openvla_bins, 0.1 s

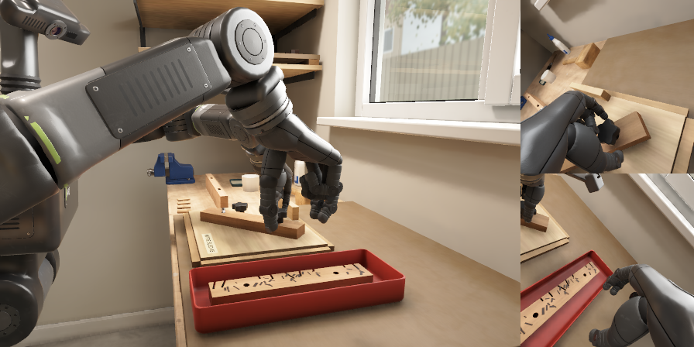R 48 56 459, 0 98 19, 85 -10 52, 63, tips 15 8 124, 24 85 126, 6 85 125, -10 40 66, -21 39 59. L 43 82 768, 0 98 19, -38 18 -91, 34, tips 15 -14 124, 14 -84 125, 6 -43 74, -9 -41 66, -22 -39 59. Base. Camera 332, 0 -98 -18

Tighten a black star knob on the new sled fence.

128 128 129 128 128 128 167 128 128 128 128 128 128 128 128 128 128 128 128 128 128 128 127 128 129 128 128 128 85 128 128 128 128 129 127 128 128 128 128 128 128 128 128 128 128 128 128
